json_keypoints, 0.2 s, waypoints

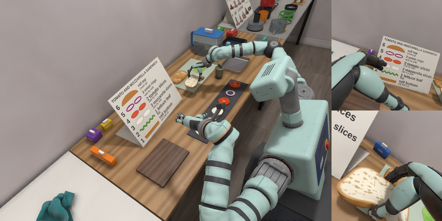R 712 -255 100, 5 29 -96, 100 2 5, 59, tips 13 2 105, 18 73 105, 4 75 105. L 449 207 309, 40 -77 -49, -87 -49 6, 81, tips 13 10 103, 18 -89 104, 3 -89 105. Base. Camera 153 696 887, 47 -55 -69, -81 -58 -9
{"right": {"points": [706.3, -288.9, 215.1, 672.1, -255.3, 98.2, 751.4, -254.0, 102.3], "thumb": [12.8, 2.1, 105.0], "index": [17.5, 73.4, 105.2], "middle": [3.8, 74.6, 105.2]}, "left": {"points": [400.2, 299.4, 367.9, 405.0, 181.9, 312.3, 492.5, 231.2, 306.6], "thumb": [12.7, 10.3, 103.3], "index": [17.8, -89.0, 104.3], "middle": [3.4, -89.5, 105.3]}, "base": [0.0, 0.0, 0.000]}

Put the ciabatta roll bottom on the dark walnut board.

{"right": {"points": [682.5, -242.5, 223.1, 648.5, -208.2, 106.7, 725.4, -206.9, 110.1], "thumb": [12.8, 3.6, 105.1], "index": [17.6, 72.5, 105.2], "middle": [3.8, 73.9, 105.1]}, "left": {"points": [400.5, 299.4, 367.8, 405.3, 181.9, 312.3, 492.8, 231.2, 306.6]}, "base": [0.1, -0.2, 0.000]}
